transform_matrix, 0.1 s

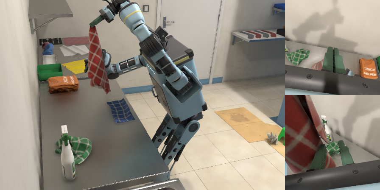R 547 10 1219, 46 87 -18, 88 -47 0, 30. L 521 54 1504, 82 1 -57, 1 -100 0, 2. Base. Camera 737 1601 1887, -28 -84 -46, -95 30 3
right matrix: 0.082 0.883 0.463 0.547 0.159 -0.470 0.868 0.010 0.984 0.002 -0.179 1.219; gripper: 0.030
left matrix: 0.566 0.006 0.825 0.521 0.001 -1.000 0.007 0.054 0.825 -0.003 -0.566 1.504; gripper: 0.002
base: 0.000 0.000 0.000

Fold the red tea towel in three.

left gripper: 0.004
